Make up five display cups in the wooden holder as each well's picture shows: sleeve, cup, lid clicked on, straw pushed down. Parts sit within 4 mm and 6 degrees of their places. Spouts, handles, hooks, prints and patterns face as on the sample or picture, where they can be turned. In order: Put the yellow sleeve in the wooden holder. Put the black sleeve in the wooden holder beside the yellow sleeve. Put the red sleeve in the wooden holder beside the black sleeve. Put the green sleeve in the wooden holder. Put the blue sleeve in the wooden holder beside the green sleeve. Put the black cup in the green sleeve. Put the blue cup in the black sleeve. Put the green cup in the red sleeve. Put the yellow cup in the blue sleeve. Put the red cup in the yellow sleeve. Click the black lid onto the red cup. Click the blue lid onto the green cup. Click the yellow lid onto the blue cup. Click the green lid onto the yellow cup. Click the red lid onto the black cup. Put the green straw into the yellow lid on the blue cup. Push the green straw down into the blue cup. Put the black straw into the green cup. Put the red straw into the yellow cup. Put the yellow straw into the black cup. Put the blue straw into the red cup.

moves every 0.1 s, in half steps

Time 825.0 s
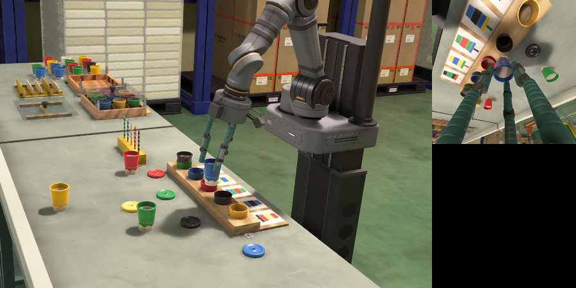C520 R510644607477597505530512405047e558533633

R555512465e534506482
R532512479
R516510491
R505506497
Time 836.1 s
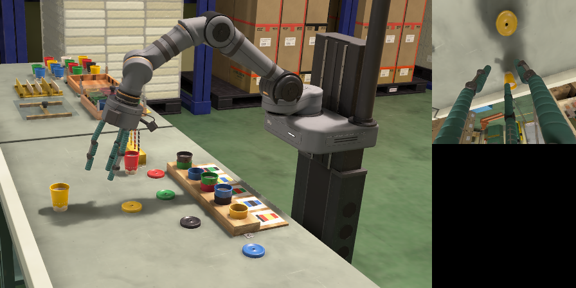C520 R430652601469595489571515431064e502558633

R398506469497482516500
R415508474497486514500
R436512480496488511500
R460512487
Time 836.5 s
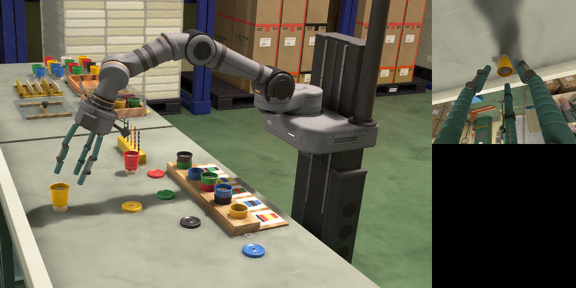C520 R412653596463592484576520439064e491571633

R479508492
R491506494
R496502499500498502500
hold
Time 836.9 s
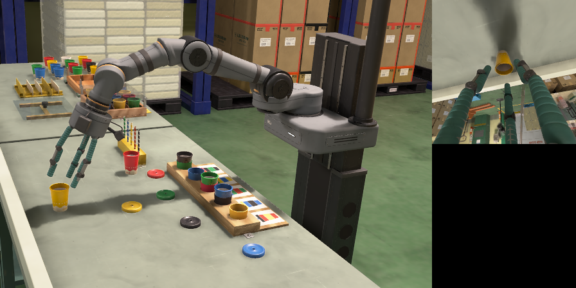C520 R409655595462591483577521440064e489574633

hold
R496508497
R492518497
R489530496
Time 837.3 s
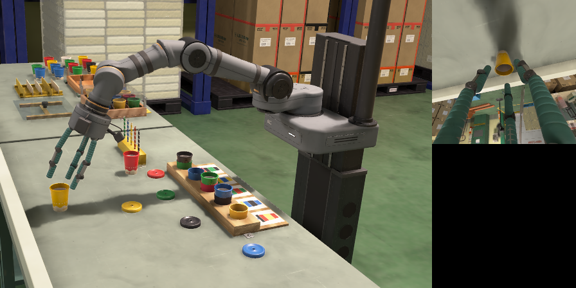C520 R408657595462591483577521440064e488576633

R485534493
R487528494
R491518496
R496508497
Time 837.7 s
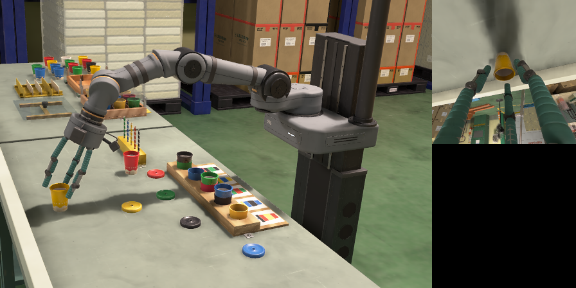C520 R406662593462591483577521440064e485583633

hold
hold
R498500500500502502483
hold
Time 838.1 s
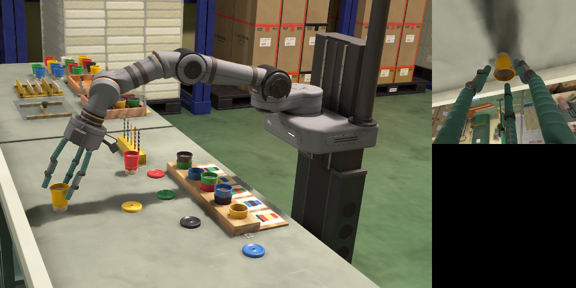C520 R405663593461590483577522439062e485583632

R500500500500500500500
hold
R500500500
hold
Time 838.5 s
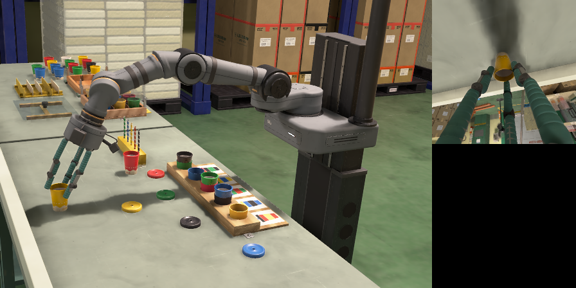C520 R405663593461591483577521439048e485583632

R500500498500500500497
hold
hold
hold
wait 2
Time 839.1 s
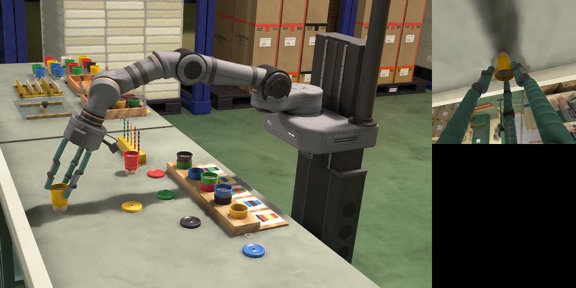C520 R405663593461591483577521439048e485583632

R511498506500502500500
R528494515500508500500
R550488525500518500500
R569484535500528500500
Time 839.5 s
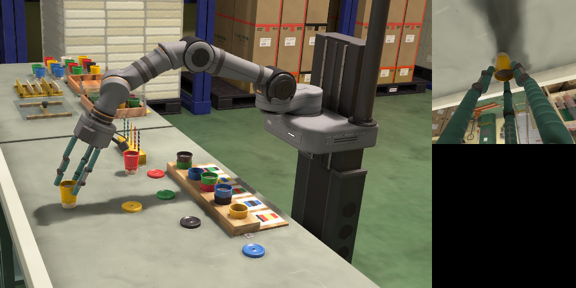C520 R413661597459590486570521432048e491574632

R582484543500534500500e575432487
R583484546502536498500e577446488
R585484546502536498500e575456489
R585484546502536498500
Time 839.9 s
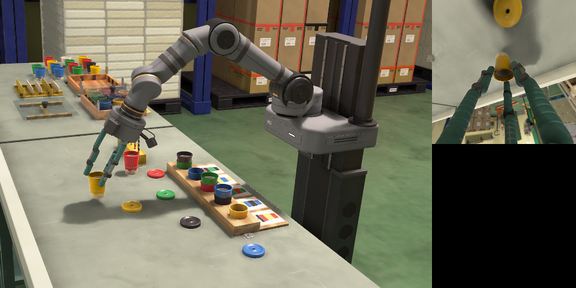C520 R431658607457590496551521416048e507561630

R585482548502538498500
R583482548502538498500
R583484546502536498500
R585484546502538498500
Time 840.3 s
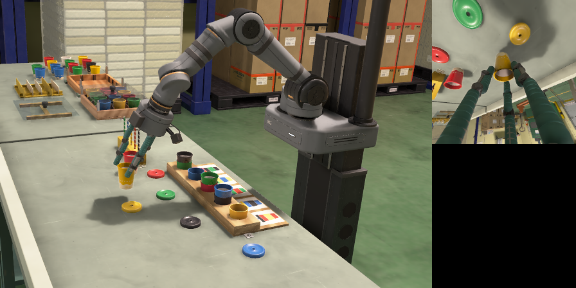C520 R450654617458590507527520406048e523553630

R583484546502538498500
R583484546502538498500
R583484546502536498500
R583482548502536498500
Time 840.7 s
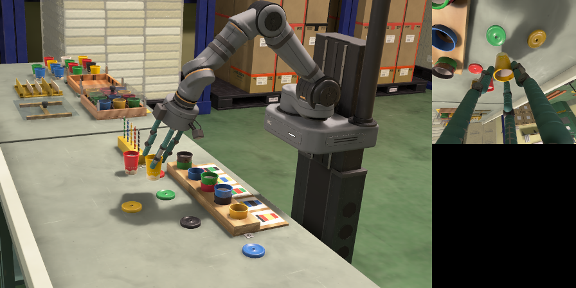C520 R468650627461590518500520402048e537548631

R585482548502538498500
R583484546502538498500
R583486546502538498500
R580488543502534498500
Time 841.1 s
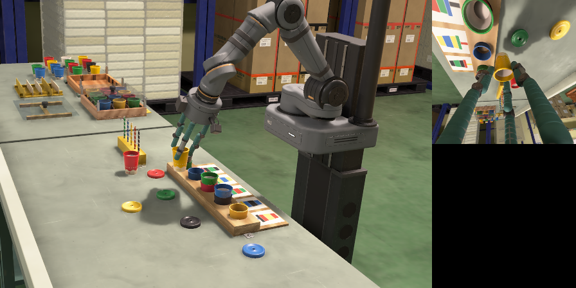C520 R486647637468590528474520406048e550542634

R567494536500528498500
R550500527500522498500
R530504516502514498500
R515508509
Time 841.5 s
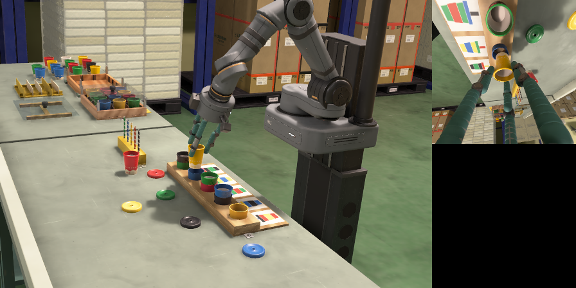C520 R496647642472591532462520410048e556540636

hold
hold
hold
hold
R500512500
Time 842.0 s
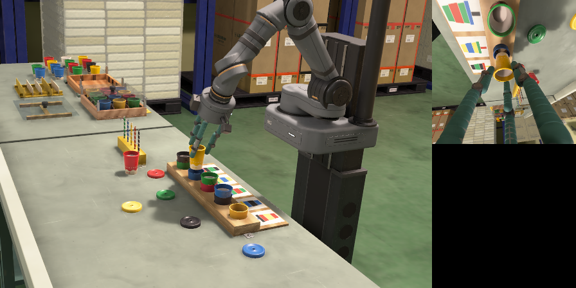C520 R496647642473591533462521410048e556540636

R500528500
R500544500
R500552500
R500544500
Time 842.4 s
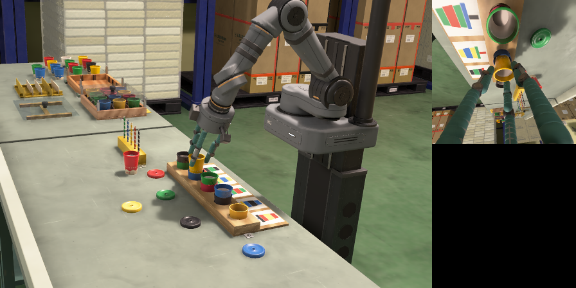C520 R496656642473590533462521410048e551545634

R500530498
R500516500
R500508500500500500516
R500504500
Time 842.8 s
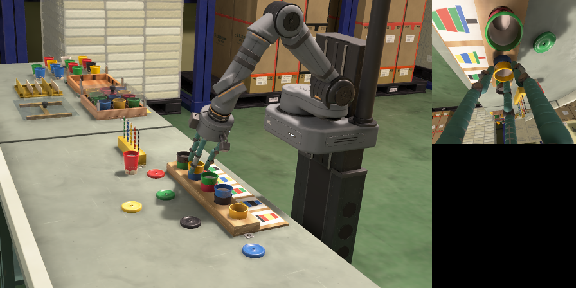C520 R496660642473590533461521410048e549547633

hold
hold
R500500500
hold
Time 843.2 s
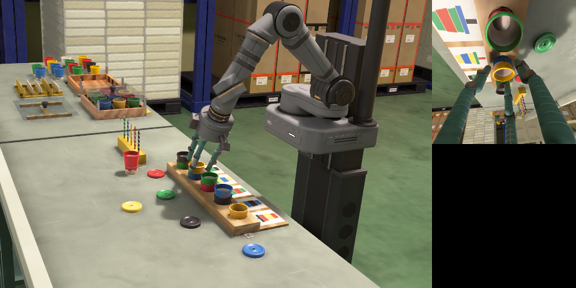C520 R496661642473590533462521410064e549548633

hold
hold
R503488494
R506476491
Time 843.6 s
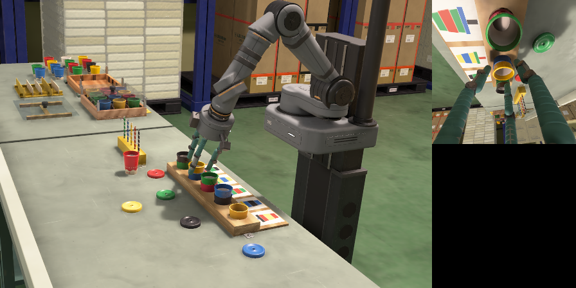C520 R497659641473590533462521410064e550547633

R504466491
R495462493498498498500
R466472506493490493500
R437486523490484488500
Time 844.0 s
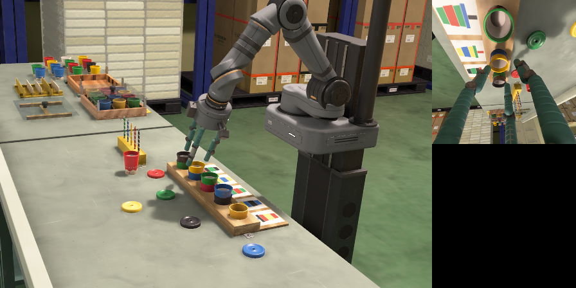C520 R493652641474592529467520408064e551542635

R415496533489480484500e435500535
R408500538487478483500
R407504540487476483500
R407504540487476483500
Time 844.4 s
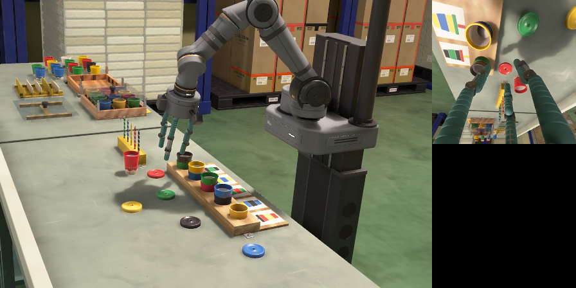C520 R473652650483597517485514402064e534544643

R407506540487476483500
R408506538485476483500
R410506538485476483500
R416510536486478485500
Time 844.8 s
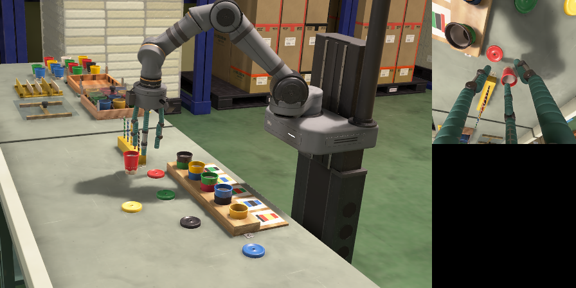C520 R453653658495600505503505400064e511549653

R434512529490482490500
R454512520493488493500
R474512511496494497500
R487512506498498500500
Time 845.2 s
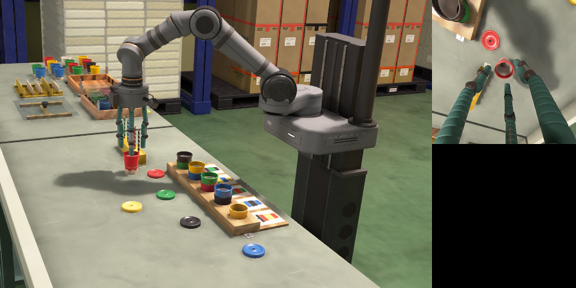C520 R444656662500600500511500401064e497556660

hold
hold
hold
R500512500
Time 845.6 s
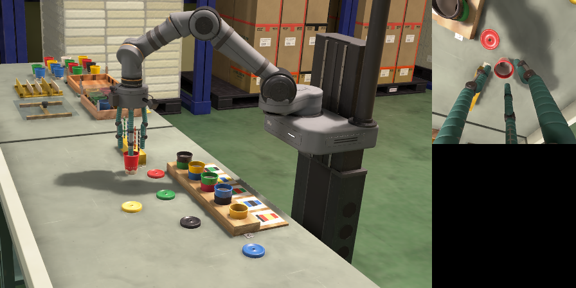C520 R443657662500600500511500401064e496557661

R500522500
R500526500
R500522500
R502514500
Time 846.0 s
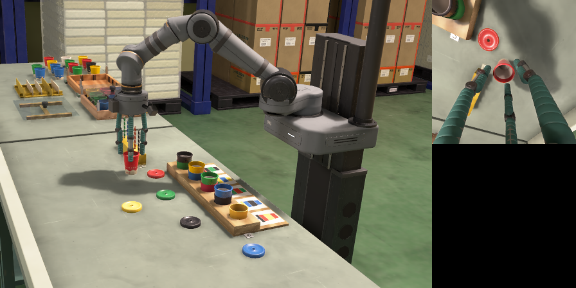C520 R443662662500600500511500401064e495559661

R500504500
hold
R500498500500500500482
hold
R500500500
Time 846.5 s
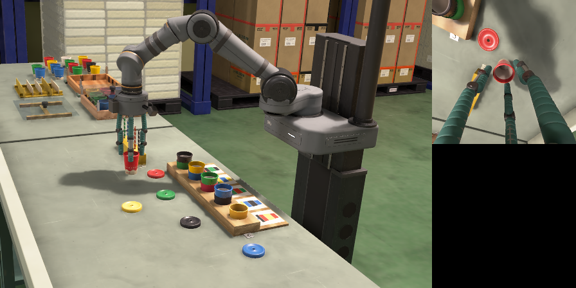C520 R443662662500600500511500401057e495559660

hold
hold
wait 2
R500500500500500500496
hold
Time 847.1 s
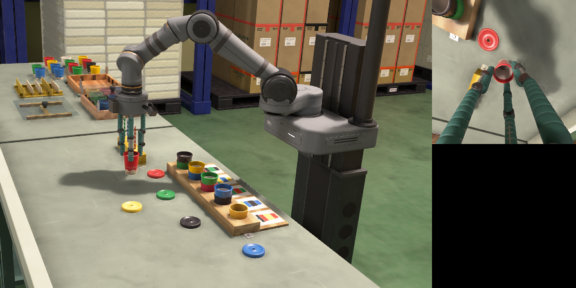C520 R443662662500600500511500401048e495559660

hold
hold
hold
R503488496
R510474490
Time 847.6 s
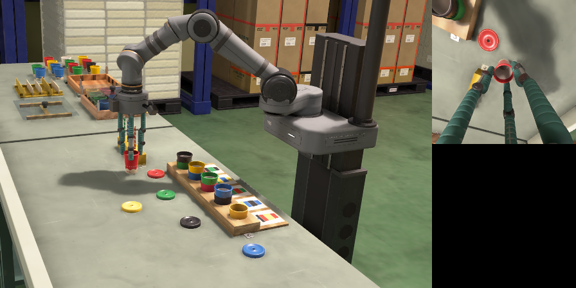C520 R444660661500600500511500401047e495559660

R532466469
R554466451
R567470435
R572474430
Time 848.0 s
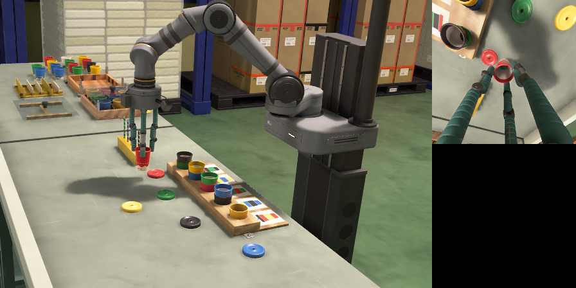C520 R456653650499600500511500401047e506551654

R574478430
R576480430
R576480428e567482457
R574480428e566484459
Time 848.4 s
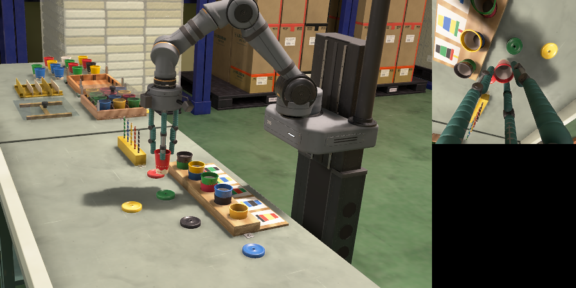C520 R472648634499600500511500401047e521545645

R574480428
R572480430
R572480430
R576480428
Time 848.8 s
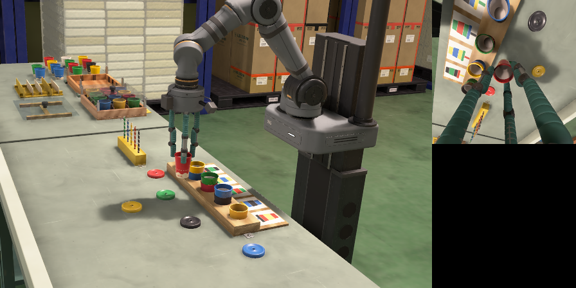C520 R489644619499600500511500401047e535541637

R576480426
R574480428
R574480430
R574480430
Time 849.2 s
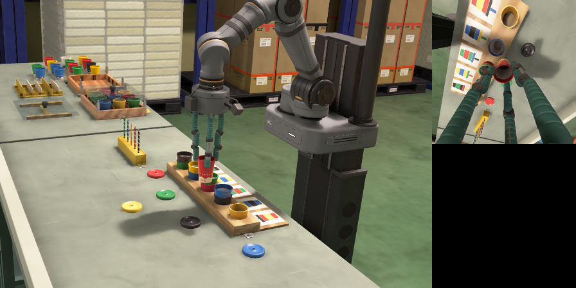C520 R505640603500600500511500401047e548538632

R574480428
R574486428
R572502430
R564518437
